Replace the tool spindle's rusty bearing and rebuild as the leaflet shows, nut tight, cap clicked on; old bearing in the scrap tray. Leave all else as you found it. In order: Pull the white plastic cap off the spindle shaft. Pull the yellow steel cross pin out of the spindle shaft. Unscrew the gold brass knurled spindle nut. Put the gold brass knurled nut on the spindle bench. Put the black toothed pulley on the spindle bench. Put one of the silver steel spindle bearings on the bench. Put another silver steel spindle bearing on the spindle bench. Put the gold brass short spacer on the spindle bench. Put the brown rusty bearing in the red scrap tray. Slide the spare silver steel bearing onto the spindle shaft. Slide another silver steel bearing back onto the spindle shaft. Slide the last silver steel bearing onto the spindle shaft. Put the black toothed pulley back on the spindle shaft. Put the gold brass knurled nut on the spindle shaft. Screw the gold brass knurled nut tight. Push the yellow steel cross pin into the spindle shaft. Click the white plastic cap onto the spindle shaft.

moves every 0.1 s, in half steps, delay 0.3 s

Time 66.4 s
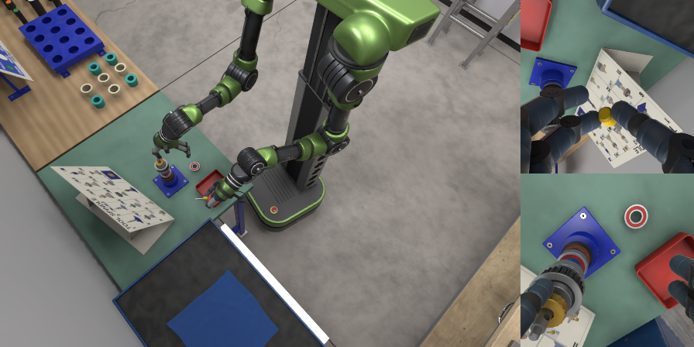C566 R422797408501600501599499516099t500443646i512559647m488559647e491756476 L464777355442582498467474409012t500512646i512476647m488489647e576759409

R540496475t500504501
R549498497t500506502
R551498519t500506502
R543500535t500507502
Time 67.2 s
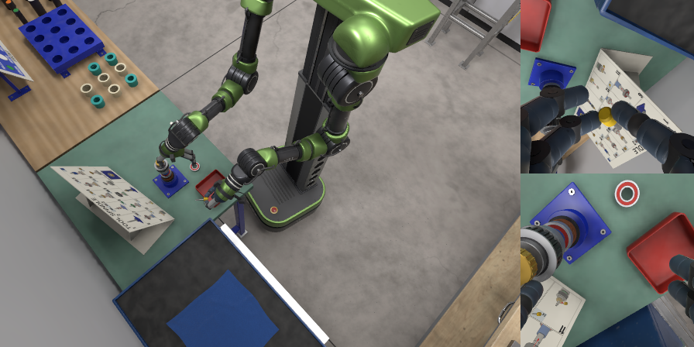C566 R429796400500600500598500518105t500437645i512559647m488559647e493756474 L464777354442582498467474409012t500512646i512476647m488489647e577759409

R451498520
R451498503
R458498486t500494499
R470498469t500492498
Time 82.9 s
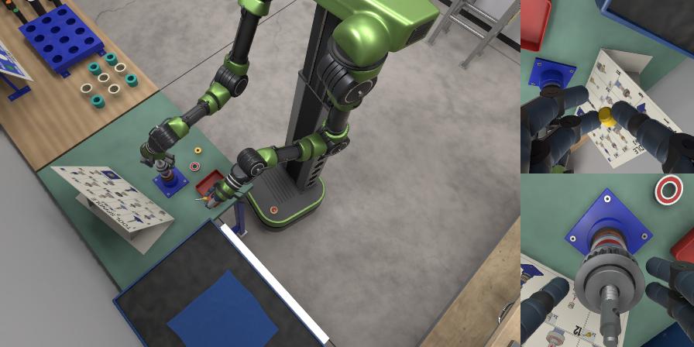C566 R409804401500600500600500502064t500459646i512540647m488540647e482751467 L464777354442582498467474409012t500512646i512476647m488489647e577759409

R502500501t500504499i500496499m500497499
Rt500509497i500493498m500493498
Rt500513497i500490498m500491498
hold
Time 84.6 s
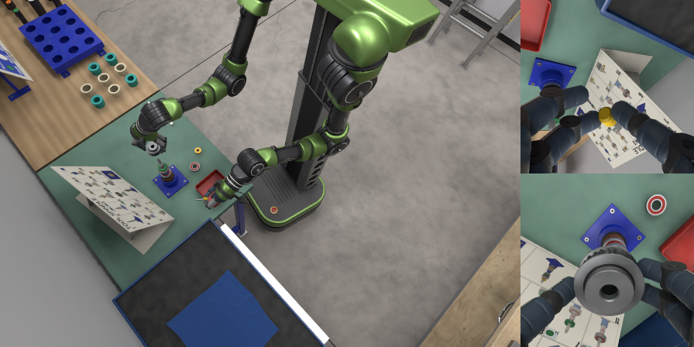C566 R406780409500600500600500502047t500468645i512532647m488531646e481752469 L464777354442582498467474409012t500512646i512476647m488489647e577759409

R473610584
R473612582
R473612582
R473612582
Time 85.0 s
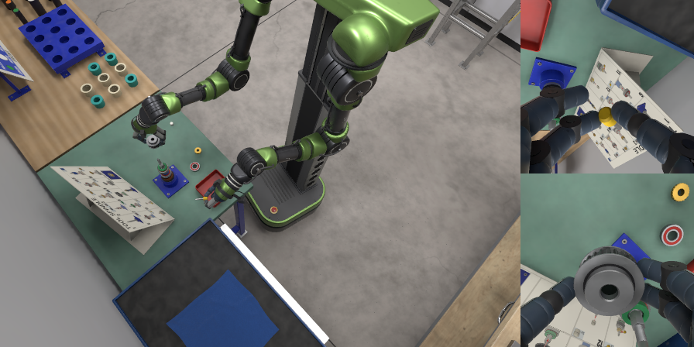C566 R401796424500600500600500502047t500468645i512532647m488531646e484755478 L464777354442582498467474409012t500512646i512476647m488489647e577759409

R473612582
R473612582
R473610582
R476604572
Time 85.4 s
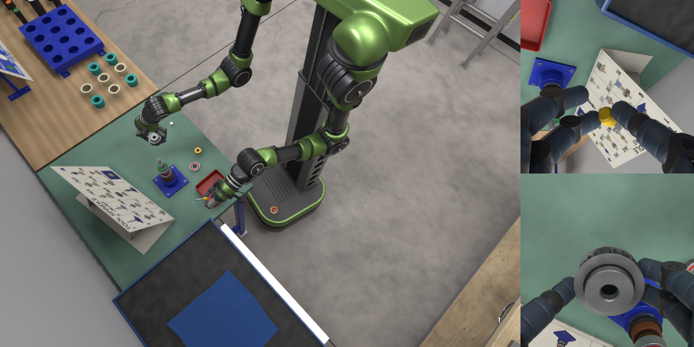C566 R396815437501600500600499502046t500468645i512532647m488531646e486757484 L464777354442582498467474409012t500512646i512476647m488489647e577759409

R482592555
R488574536
R496552520
R499532508
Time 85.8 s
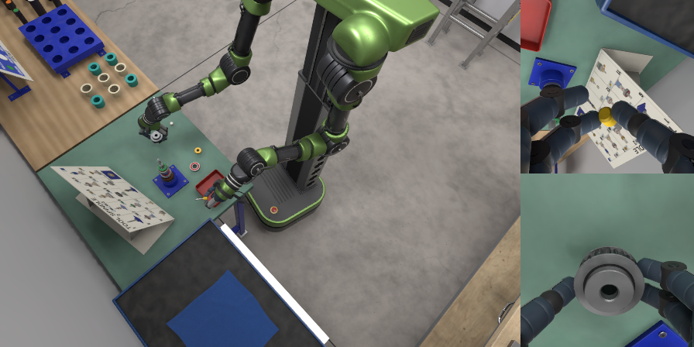C566 R392831449501600500600499502046t500468645i512532647m488531646e485757487 L464777354442582498467474409012t500512646i512476647m488489647e577759409

R502514501
hold
hold
hold
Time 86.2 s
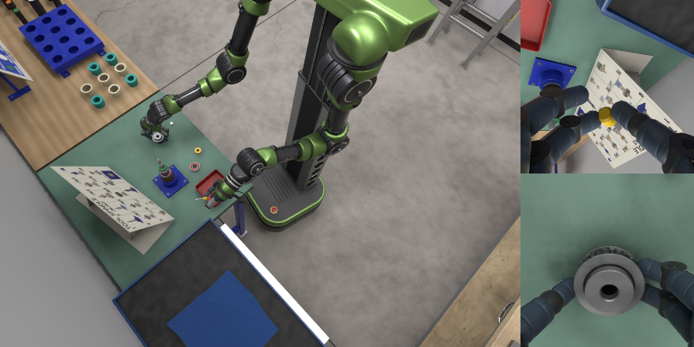C566 R390844455500600500600500502046t500468645i512532647m488531646e481756486 L464777354443582498467474409012t500512646i512476647m488489647e577759409

R502500501t500509498i500491498m500492498
Rt500503500i500497500m500497500
Rt500499500i500501500m500501500
R502498501t500498500i500502500m500502500
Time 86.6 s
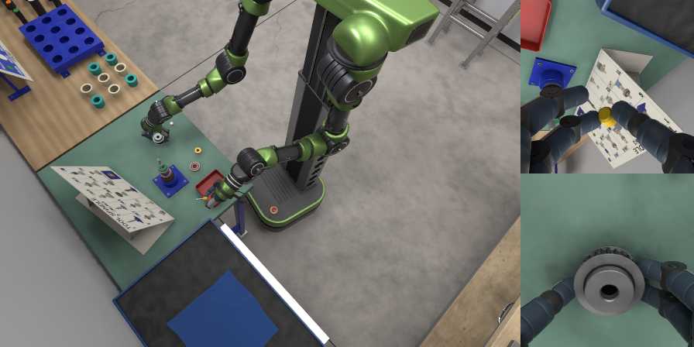C566 R390845455500600500600500502047t500468645i512532647m488531646e481756486 L464777354442582498467474409012t500512646i512476647m488489647e577759409

R502498501t500497500i500503500m500503500
R502492501t500496500i500504500m500504500
R504470501t500493500i500506500m500506500
R508446496
R520428479i500503500m500504500
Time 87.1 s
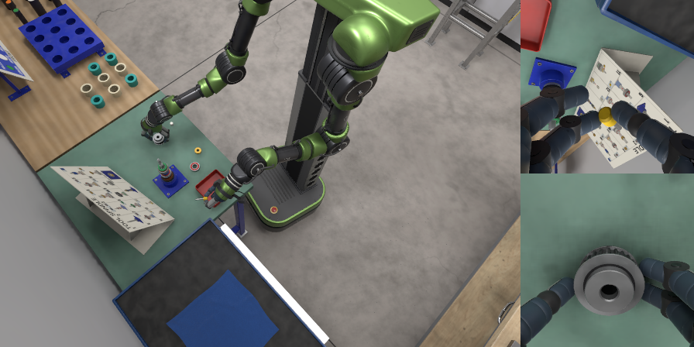C566 R390845455500600500600500502052t500465645i512535647m488534647e481756486 L464777354442582498467474409012t500512646i512476647m488489647e576759409

R532420454
R547416433
R556412419
R562412413
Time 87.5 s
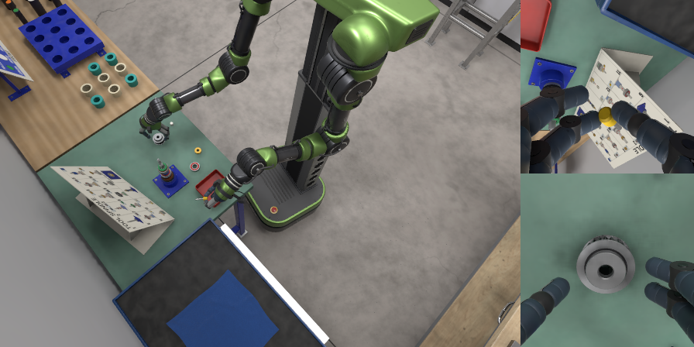C566 R391838454500600500600500502063t500460645i512540647m488539647e484757487 L464777354443582498467474409012t500512646i512476647m488489647e577759409

R563412409
R562412407
R559416404
R553420397
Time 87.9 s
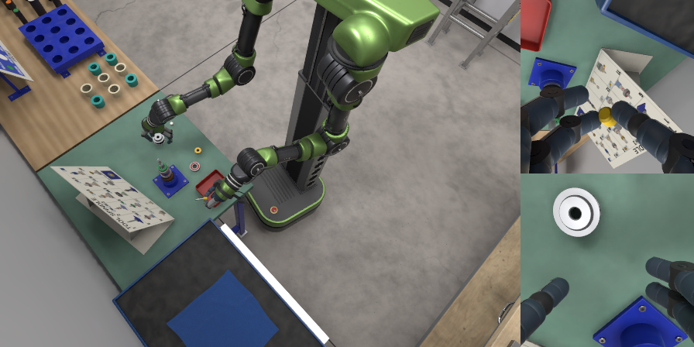C566 R400823440499600500600501502064t500459645i512540647m488540647e490758486 L464777354442582498467474409012t500512646i512476647m488489647e576759409

R543428390
R527446380
R511466377
R499490394
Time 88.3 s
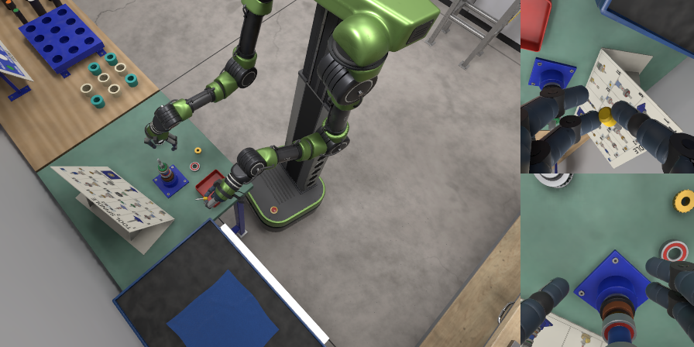C566 R409809424499600500600501502064t500459645i512540647m488540647e491758483 L464777354442582498467474409012t500512646i512476647m488489647e576759409

R493510418
R495528452
R499538479
R502532494
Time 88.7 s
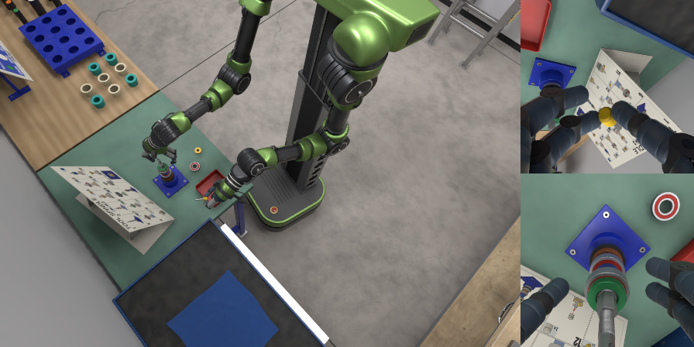C566 R410805405500600501600500502064t500459645i512540647m488540647e485754471 L464777354443582498467474409012t500512646i512476647m488489647e576759409

hold
hold
hold
hold
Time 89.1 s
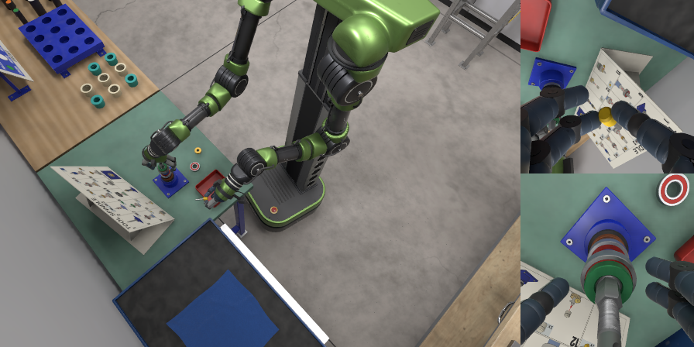C566 R409810401500600500600500502064t500459645i512540647m488540647e482751467 L464777354442582498467474409012t500512646i512476647m488489647e577759409

Rt500504500i500496500m500496500
R501500503t500512500i500488500m500488500
hold
Rt500512500i500488500m500488500
Rt500502500i500498500m500498500
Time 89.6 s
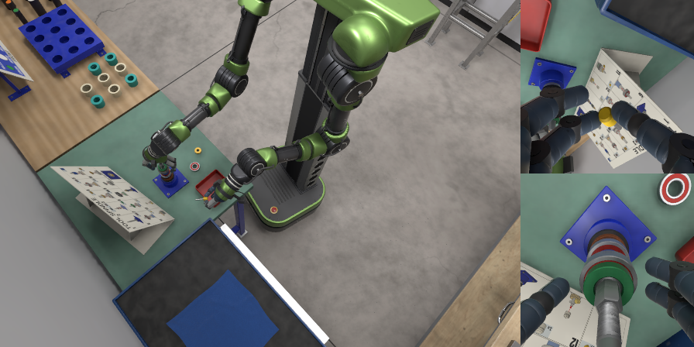C566 R409811400500600500600500502061t500461645i512539647m488538647e482751467 L464777354442582498467474409012t500512646i512476647m488489647e577759409

Rt500506499i500495499m500496499
Rt500510497i500491497m500493498
Rt500513496i500489497m500491497
R501494503t500513497i500488497m500490498
R501480503
R501458503
